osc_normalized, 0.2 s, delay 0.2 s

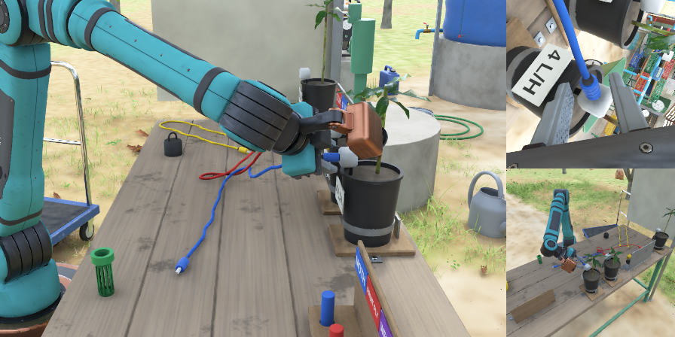R 763 -315 172, 58 65 -50, 0 61 79, 36. Camera 613 -1231 495, 2 94 -35, 100 -2 -1

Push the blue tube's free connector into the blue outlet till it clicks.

[-0.145, -0.061, 0.027, -0.098, 0.008, -0.185, 0.19]
